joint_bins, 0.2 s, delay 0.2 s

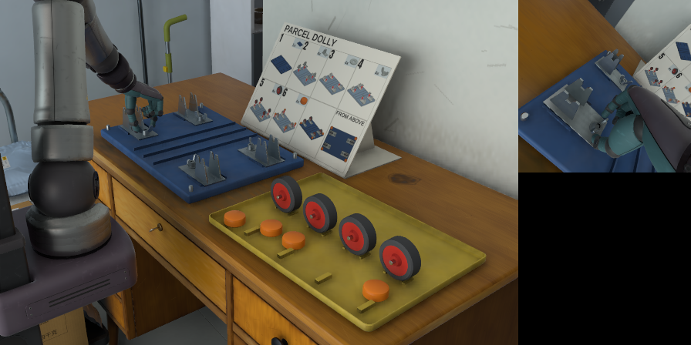R joints -58 26 -2 100 -47 35 81, 417 399 54, 1 0 -100, 98 18 1, 19, tips 16 23 125, 15 71 126, 6 44 74, -10 41 66, -22 39 60. Torso joints 524. Base. Camera -258 -977 661, 54 71 -44, 80 -60 0

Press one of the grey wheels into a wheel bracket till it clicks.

130 124 130 126 132 132 122 49 128 128 128 128 128 128 128 128 128 128 128 128 128 128 128 128 128 128 128
